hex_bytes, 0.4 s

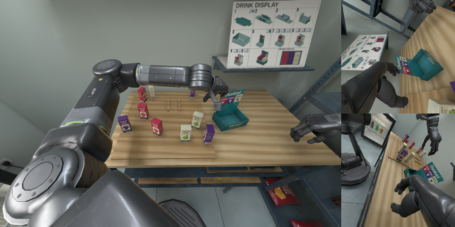R 532 409 253, 0 100 0, -94 1 34, 31, tips 15 24 124, 24 70 126, 7 70 126, -10 40 66, -22 39 60. L 200 333 446, 4 88 47, -93 20 -30, 70, tips 15 -4 124, 24 -89 125, 6 -89 125, -10 -40 66, -21 -39 60. Base. Head 35 43. Camera 543, -1 70 71, 100 2 0

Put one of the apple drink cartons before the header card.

8008057FF800800800ADB8008008008008008008008008008008008008008008008ACA638E69D36ECD37444800800800800800800800800800800800800800800800800800800800800
